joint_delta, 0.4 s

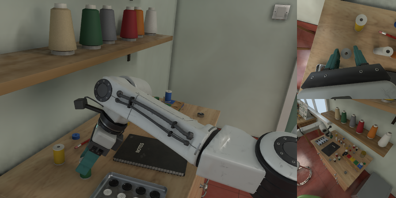R joints -24 77 77 81 -56 -77 139, 955 -195 892, 48 -12 -87, -24 -97 0, 44. Torso joints 336. Base. Camera 975 344 1281, -29 -88 -36, -96 29 7

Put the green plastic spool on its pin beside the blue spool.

R499495503500505505500482 B500500500
